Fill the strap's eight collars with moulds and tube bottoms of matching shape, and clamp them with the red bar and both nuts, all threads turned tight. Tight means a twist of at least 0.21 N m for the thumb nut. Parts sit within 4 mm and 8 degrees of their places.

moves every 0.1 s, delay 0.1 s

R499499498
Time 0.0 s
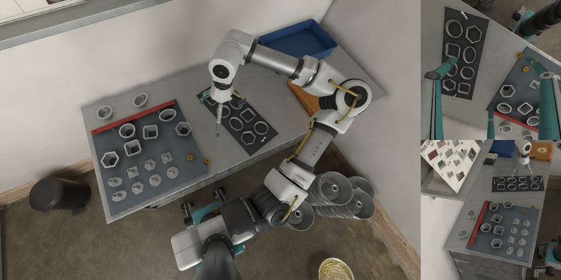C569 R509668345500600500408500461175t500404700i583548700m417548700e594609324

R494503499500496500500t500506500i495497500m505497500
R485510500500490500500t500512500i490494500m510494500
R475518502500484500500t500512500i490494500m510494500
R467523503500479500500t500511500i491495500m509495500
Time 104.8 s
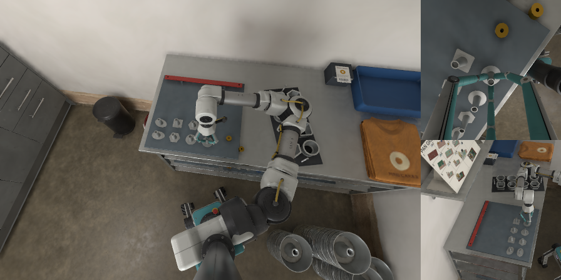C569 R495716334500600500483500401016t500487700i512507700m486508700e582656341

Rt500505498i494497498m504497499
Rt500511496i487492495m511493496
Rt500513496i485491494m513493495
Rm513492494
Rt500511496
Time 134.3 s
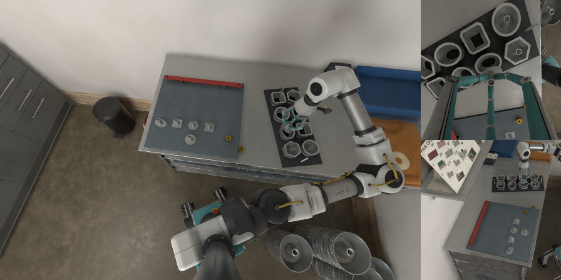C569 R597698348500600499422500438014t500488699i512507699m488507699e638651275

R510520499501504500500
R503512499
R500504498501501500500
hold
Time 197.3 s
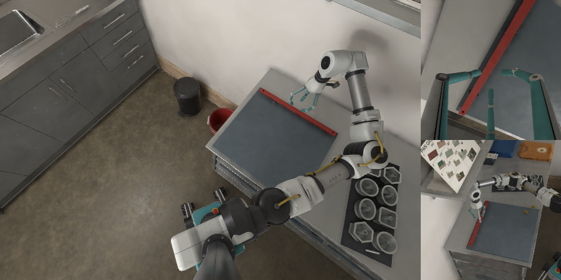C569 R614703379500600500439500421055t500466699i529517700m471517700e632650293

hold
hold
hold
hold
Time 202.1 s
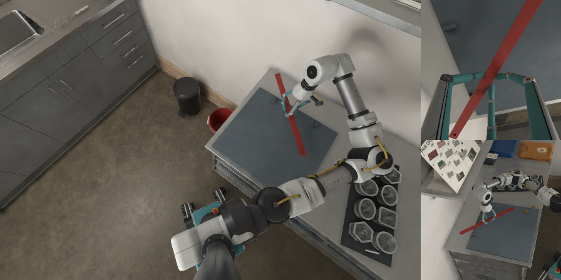C569 R595698366500600500401500488025t500475699i513510698m487510698e633649289

hold
Ri496495498m505495498
hold
B499500499
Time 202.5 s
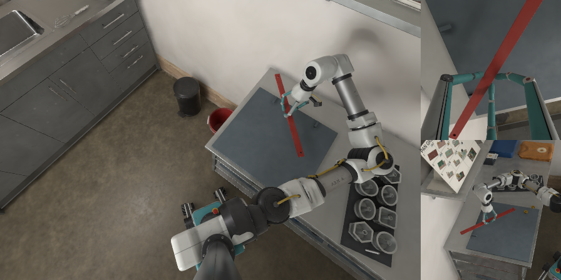C569 R594698365500600500401500489025t500475699i513510698m487510698e633649289

B496497493
B489493480
B480488465
B471484451
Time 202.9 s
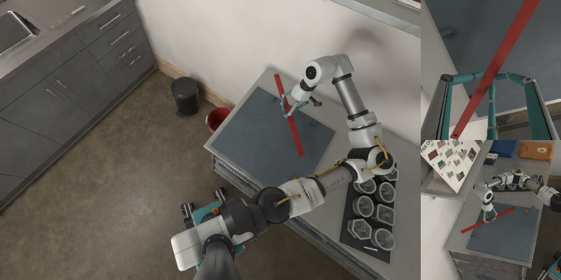C569 R595698365500600499401500489025t500476699i512510698m487510698e635649288

R503498497501500500500m503493498 B465480440
R501498498 B460478432
B457476426
B455476423
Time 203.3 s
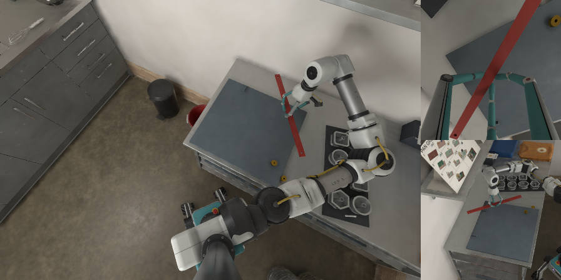C569 R596699365500600500401500489025t500475699i512510698m487510698e635649288

B456477424
B458479428
B462480436
B468483446
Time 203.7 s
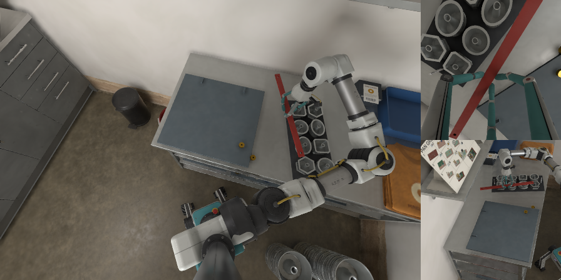C569 R594699365499600500401499489025t500475699i512510698m487510698e632649288

B476486458
B485491472
B493496487
hold
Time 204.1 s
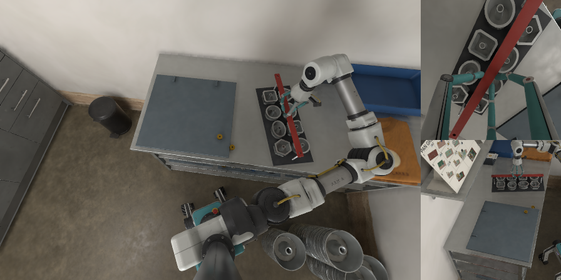C569 R593698365499600500401499489025t500475699i512510698m487510698e631649289

hold
hold
hold
hold
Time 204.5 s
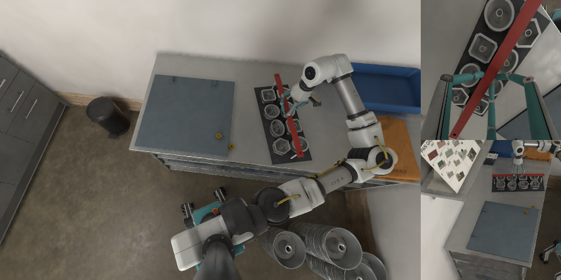C569 R594698365500600500401500488025t500475699i512510698m487510698e633649289

hold
R500498499
hold
Ri498494499m503492498
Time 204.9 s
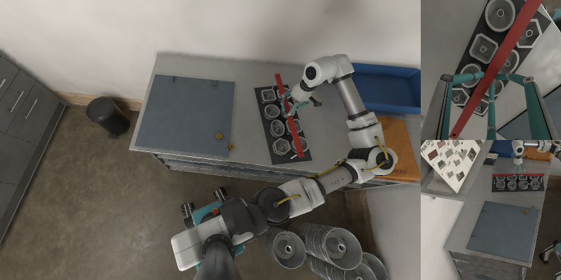C569 R594698365500600500401500489025t500475699i512510698m487510698e633649288

hold
hold
R500506499
R501514500
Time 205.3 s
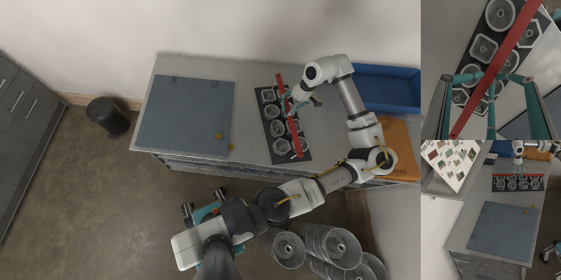C569 R594698365500600500401500489025t500475699i512510698m487510698e633649288

R501519500
R501518500500501500500
R500512499i496495498m505495498
hold
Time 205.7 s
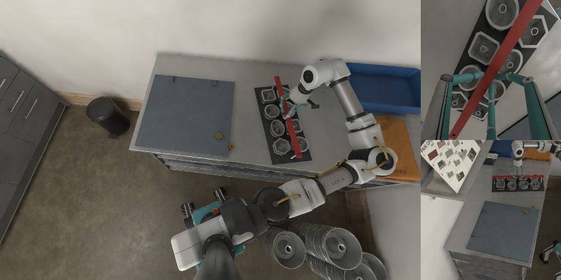C569 R595704366500600500401500489025t500475699i512510698m487510698e634649287

hold
hold
hold
R500497499
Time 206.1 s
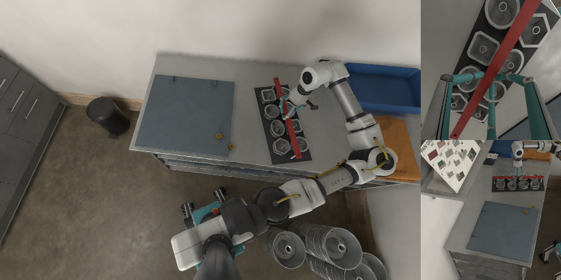C569 R595705366500600500401500489025t500475699i512510698m487510698e634649287

hold
R500500499
R499504499
R499509499m503493498
R499511498
